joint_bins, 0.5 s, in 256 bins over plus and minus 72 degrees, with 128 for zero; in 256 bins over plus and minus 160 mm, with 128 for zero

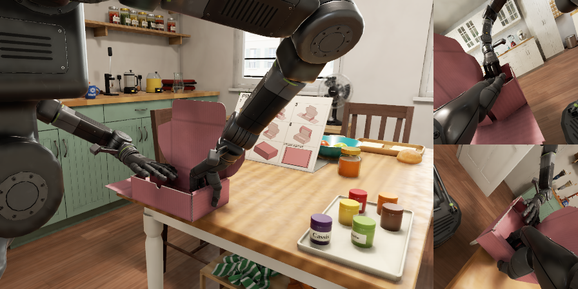R joints 82 32 -128 92 -64 16 113, 410 -83 30, 18 -1 -98, -12 99 -3, 21, tips 15 29 125, 21 67 126, 5 64 125, -12 59 121, -28 61 109. L joints 43 38 -76 62 141 -60 -102, 393 132 2, -16 -47 -87, -7 88 -46, 28, tips 55 -104 74, 26 -141 100, 4 -153 102, -18 -144 97, -40 -125 79. Torso joints 352. Base. Camera -186 -553 353, 78 58 -22, 60 -80 1

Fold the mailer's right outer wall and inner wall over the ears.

127 129 129 128 128 129 126 0 132 154 116 128 114 123 128 120 126 128 128 128 128 128 128 128 128 128 128 128 128 128 73 127 128 128 128 127 127 128 128 128 128 128 128 128 129 131 128 128 128 128
